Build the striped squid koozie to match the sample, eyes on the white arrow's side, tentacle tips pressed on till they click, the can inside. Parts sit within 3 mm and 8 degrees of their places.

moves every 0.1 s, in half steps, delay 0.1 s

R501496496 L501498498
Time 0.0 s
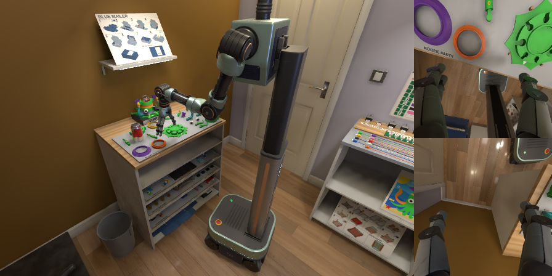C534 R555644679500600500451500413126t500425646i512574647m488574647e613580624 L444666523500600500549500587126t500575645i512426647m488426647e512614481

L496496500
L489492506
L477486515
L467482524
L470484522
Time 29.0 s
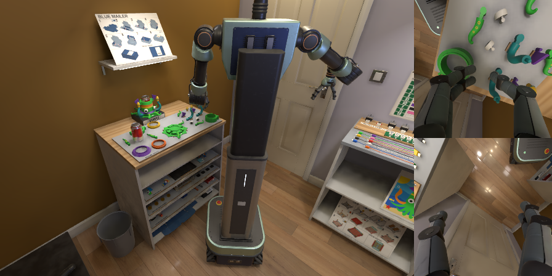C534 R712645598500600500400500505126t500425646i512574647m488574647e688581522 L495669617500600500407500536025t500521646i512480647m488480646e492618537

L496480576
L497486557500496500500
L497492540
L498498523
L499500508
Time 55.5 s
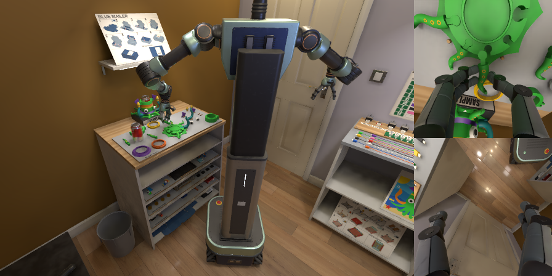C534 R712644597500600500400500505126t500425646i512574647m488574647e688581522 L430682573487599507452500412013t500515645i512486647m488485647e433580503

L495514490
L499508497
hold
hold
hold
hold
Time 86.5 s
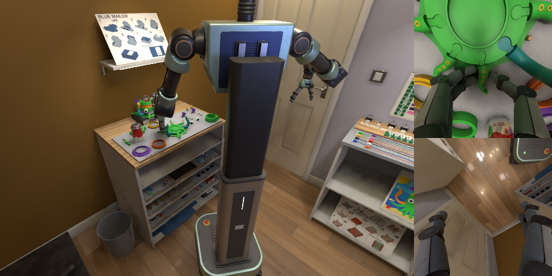C534 R669644588500600500401500483126t500425646i512574647m488574647e663581509 L429689556499600499526499403025t500522646i512480647m488480646e452614482

L499472497
L499476497
L499484497
L499492497
hold
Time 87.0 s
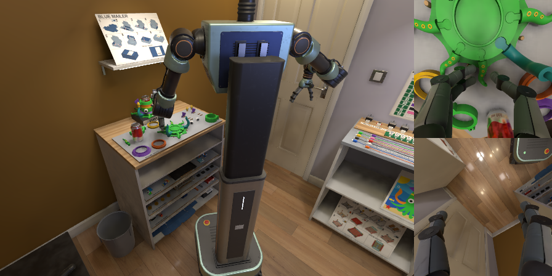C534 R669644588500600500401500483126t500425646i512574647m488574647e663581509 L429684556499600499526499403025t500522646i512480647m488480646e451613480

hold
L496498488502506501500t500508500i500492500m500491501
L492496477502514501500t500516500i500484500m500483501
L486494460500526500500t500524500i500476500m500476501
L481494445500540500500t500527500i500473500m500473500
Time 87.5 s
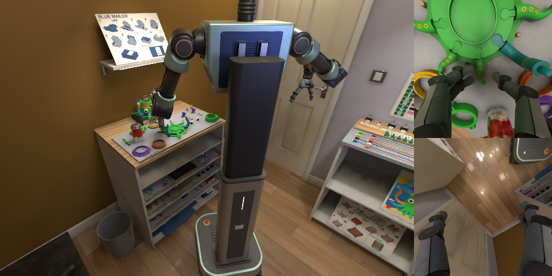C534 R669644588500600500401500483126t500425646i512574647m488574647e663581509 L428684553499600500518500402045t500532646i512470647m488470647e449613475

L475494432500556500500i500479499m500479499
L471492422500574500500
L468492423501582498500i500495499m500495499
L466492428501584498500
L459490434500588500500
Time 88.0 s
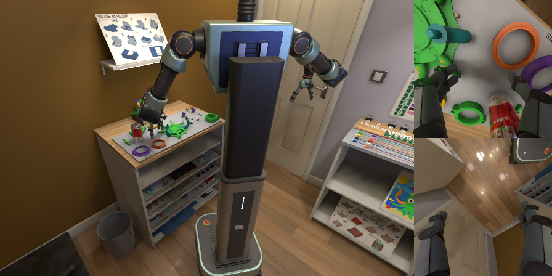C534 R669644588500600500401500483126t500425646i512574647m488574647e663581509 L421682534499600501456500410092t500555646i512446647m488446646e436607455

L453490445498586499500
L443492458498586499500
L437492469500586500500
L432490482500588500500
L426490492500586500500
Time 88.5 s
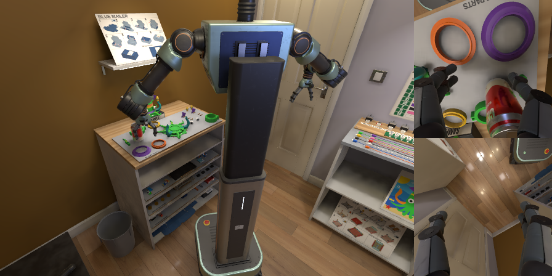C534 R669644588500600500401500483126t500425646i512574647m488574647e663581509 L406680522500600500404500472092t500555646i512446647m488446646e423594449

L422492501500584500500
L420492507500582500500
L427496510500570500500
L434502508500556500500
L444514506499540502500
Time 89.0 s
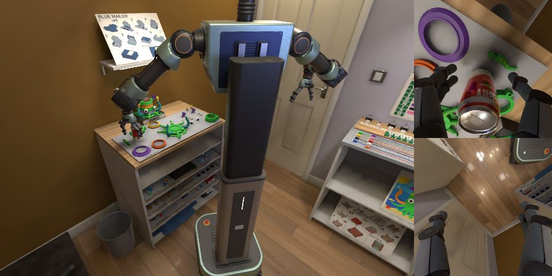C534 R669644588500600500401500483126t500425646i512574647m488574647e663581509 L385678523501600500409501542092t500555646i512446647m488446646e420592458

L459522505501524503500
L478524502
L490518498499504502500
L499510497
hold
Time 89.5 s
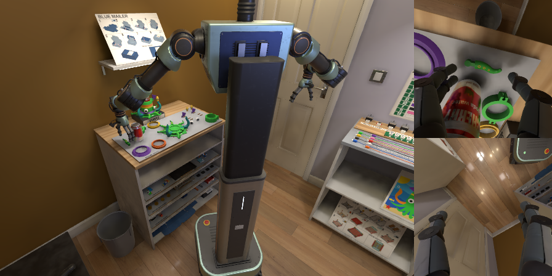C534 R669644588500600500401500483126t500425646i512574647m488574647e663581509 L377684524501600500418501557092t500555646i512446647m488446646e422595466

L501498498
hold
hold
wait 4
L501506498
L499516497
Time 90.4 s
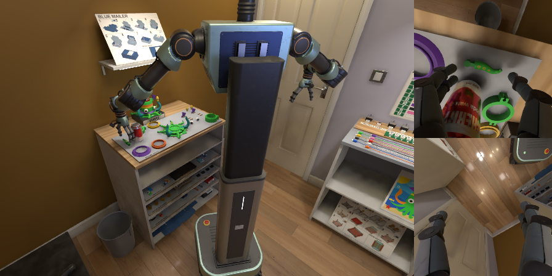C534 R669644588500600500401500483126t500425646i512574647m488574647e663581509 L377685524500600500417500556092t500555646i512446647m488446646e422596466

L501524498
L502528501502500501500
L500522500
L501512498
hold
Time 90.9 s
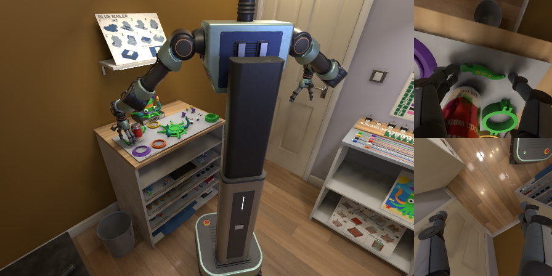C534 R669644588500600500401500483126t500425646i512574647m488574647e663581509 L378691525500600500417500556092t500555646i512446647m488446646e425598470

hold
hold
Lt500494499i500505500m500505500
hold
Lt500495500i500505500m500506500
Li500505500m500506500
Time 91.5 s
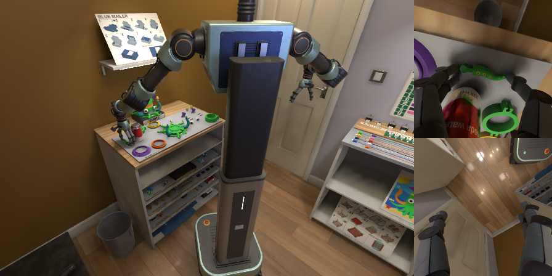C534 R669644588500600500401500483126t500425646i512574647m488574647e663581509 L378691525500600500417500556083t500550645i512450646m488450646e425598470

Li500505500
Lt500499500
Lt500502500i500501500m500501500
Lt500498500i500503500m500503500
Lt500494500i500505500m500505500
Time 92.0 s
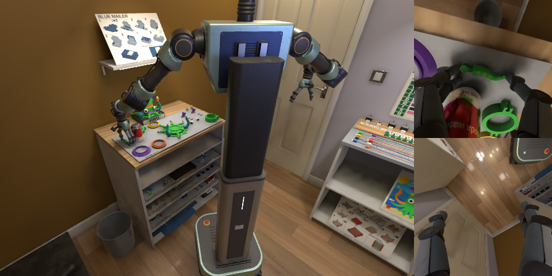C534 R669644588500600500401500483126t500425646i512574647m488574647e663581509 L378691524500600500417500556080t500551646i512453646m488455646e425598470

Lt500491500i500507500m500507500
Li500507500
Lt500491500i500510500m500506500
Lt500494500i500509500m500503500
Lt500496500i500507500m500501500
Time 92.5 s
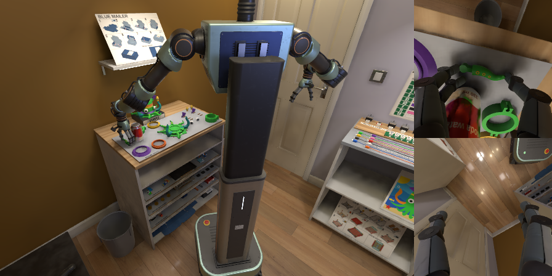C534 R669644588500600500401500483126t500425646i512574647m488574647e663581509 L378691524500600500417500556073t500548646i512453646m488463646e425598470

Lt500498500m500498500
L499496497t500499500i500505500m500497500
L499492497m500497500
L501478498m500497500
L501458498t500499500i500504500
L499434497
L499406497
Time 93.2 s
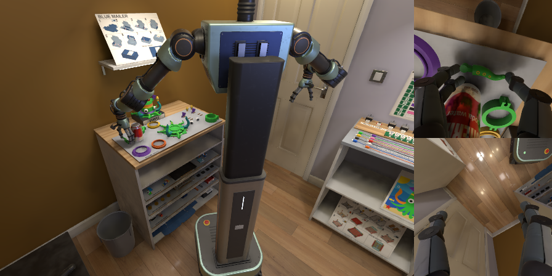C534 R669644588500600500401500483126t500425646i512574647m488574647e663581509 L377684524500600500417499556076t500549646i512453646m488459646e421594464

L501396498501486498500
L501406496501464498500
L504420500501448498500
L512440507499446497500m500499500
L523462513498444499500
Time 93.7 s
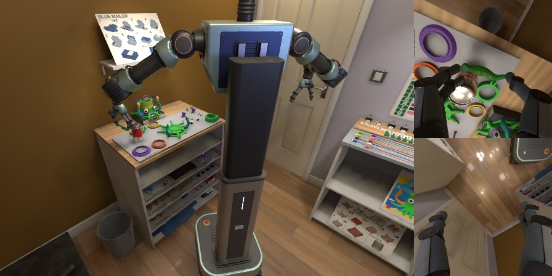C534 R669644588500600500401500483126t500425646i512574647m488574647e663581509 L378660525499600501405499531076t500549646i512453646m488459646e410578455

L532480521500438500500
L543492528500428500500
L548502530499420497500
L551506533499412497500
L551506533500410500500t500498500
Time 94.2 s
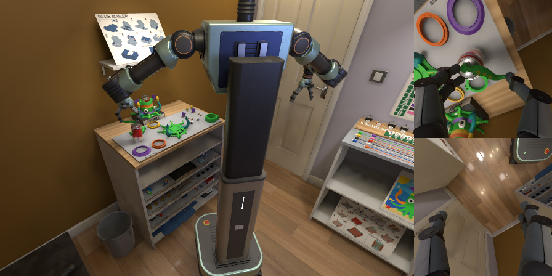C534 R669644588500600500401500483126t500425646i512574647m488574647e663581509 L389657532500600499406500465077t500549646i512453646m488458646e414586459

L551506533500410500500
L552508531498410499500m500501500
L552510531498412499500i500504500
L548512530500420500500
L539522526500428500500
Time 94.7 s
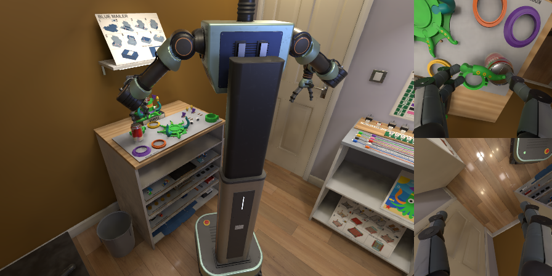C534 R669644588500600500401500483126t500425646i512574647m488574647e663581509 L403660542501600499463499407076t500549646i512453646m488459646e424597466

L528534517501438498500
L516552508501446498500
L507572503500452500500
L503580499500468500500m500499500
L501578498500486500500
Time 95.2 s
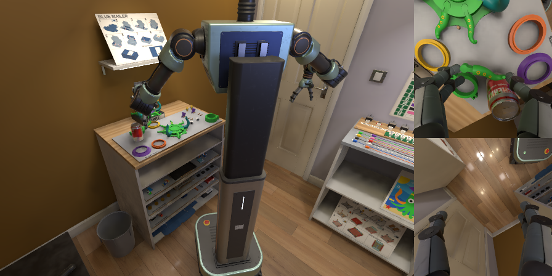C534 R669644588500600500401500483126t500425646i512574647m488574647e663581509 L408675546502600499515499401076t500549646i512453646m488459646e434605472

L499564497
L499546497
L499528497
L501518498
L499512497m500501500
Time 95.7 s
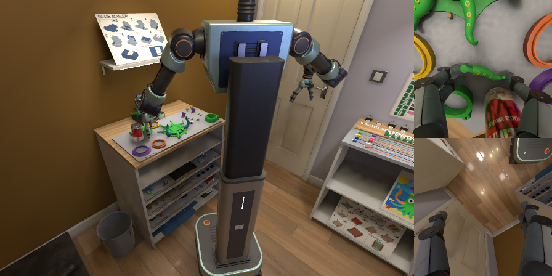C534 R669644588500600500401500483126t500425646i512574647m488574647e663581509 L408689546503600499519499402077t500549646i512453646m488458646e438608476

L499508497
hold
L500500500
hold
hold
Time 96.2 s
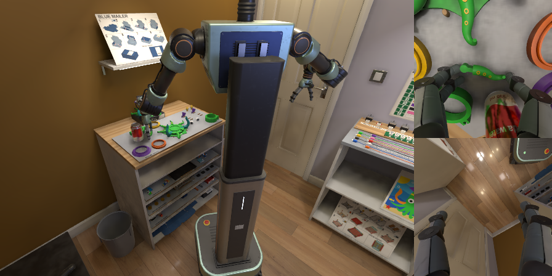C534 R669644588500600500401500483126t500425646i512574647m488574647e663581509 L408691546502600499519499402076t500549646i512453646m488459646e439608477

Lm500499500
Lt500499500i500502500
Lt500499500i500500501m500501500
Lt500502500i500498500m500499500
Lt500503500i500497500m500497500
Lt500505500i500496500m500495500
Lt500505500i500495500m500489500
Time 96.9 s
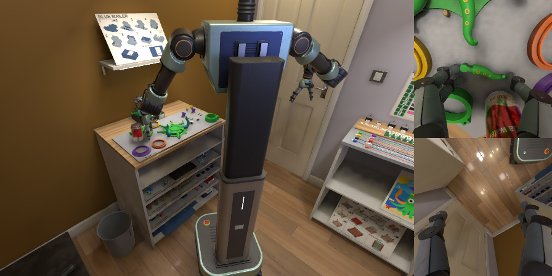C534 R669644588500600500401500483126t500425646i512574647m488574647e663581509 L408690546502600499519499402082t500552646i512450647m488456646e439608477

Lt500502500i500497500
hold
hold
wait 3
L499496497
L499490497
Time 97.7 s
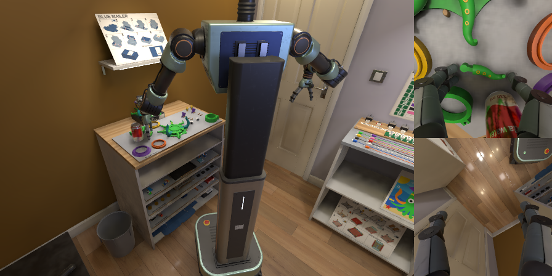C534 R669644588500600500401500483126t500425646i512574647m488574647e663581509 L408690546502600499519499402089t500554646i512448647m488447646e439608477

L499482497
L499474497
L499472497
L500478496
L501488496
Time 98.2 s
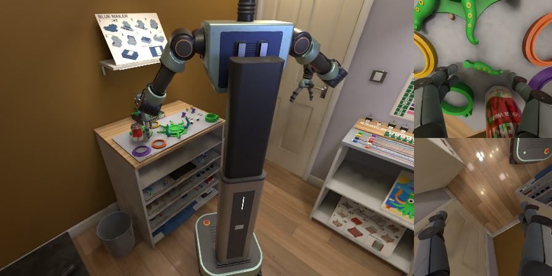C534 R669644588500600500401500483126t500425646i512574647m488574647e663581509 L408685546502600500519499402089t500554646i512448647m488447646e437607474

hold
hold
L498498499500490500500t500494500i500504500m500505500
L501496498500476500500t500486500i500511500m500513500
L501496496502456501500i500511500
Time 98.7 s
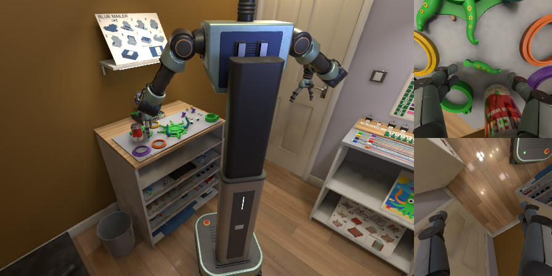C534 R669644588500600500401500483126t500425646i512574647m488574647e663581509 L408684546502600500524499403085t500551646i512449647m488449646e436607474

L501498496502438501500t500492500i500512500m500512500
L503498497499422502500t500497500i500512500m500512500
L503496497499412502500t500498500i500512500m500512500
L503496497500410500500t500493500i500512500m500512500
L503498499500416500500t500488500i500512500m500511500
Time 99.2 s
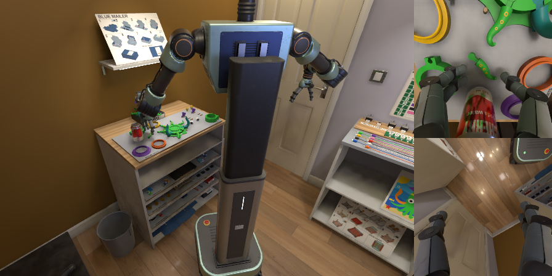C534 R669644588500600500401500483126t500425646i512574647m488574647e663581509 L409683545501600501580500440055t500540646i512467647m488468647e437607472

L503498499499430502500t500488500i500506500m500505500
L503498499499446502500i500502500m500501500
L501502496500466500500t500497499i500504499m500504499
L501504496501482498500t500496500i500502500m500502500
L501504496500492500500t500497499i500502499
